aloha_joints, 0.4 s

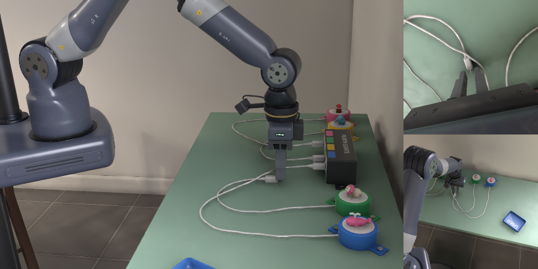R joints 41 57 70 0 53 -10, 469 -350 27, 0 1 -100, 51 86 1, 19. Torso joints 496. Base. Camera 8 -1176 492, 31 88 -37, 93 -35 -6
[0.710, 0.988, 1.228, 0.006, 0.931, -0.175, 0.17, 0.496, 0.000, 0.000, 0.000]

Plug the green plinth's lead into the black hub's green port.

[0.714, 0.982, 1.285, 0.006, 0.878, -0.180, 0.17, 0.496, 0.000, 0.000, 0.000]
